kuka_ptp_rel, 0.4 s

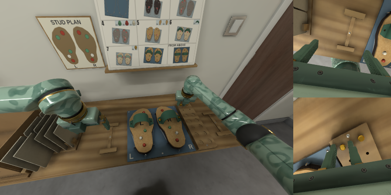R joints 63 26 -46 76 78 -111 -106, 631 -232 28, 26 -3 -97, -12 -99 0, 28. L joints 109 59 -100 137 -128 101 56, 386 222 138, 14 1 -99, 15 -99 1, 110. Torso joints 274. Base. Head 0 43. Camera 176 0 507, 74 0 -68, 0 -100 0

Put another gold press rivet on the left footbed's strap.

R: PTP_REL {A1 0.07, A2 -0.04, A3 -0.01, A4 -0.11, A5 0.06, A6 -0.06, A7 -0.02}
R: GRIP(0.0)
L: GRIP(110.0)
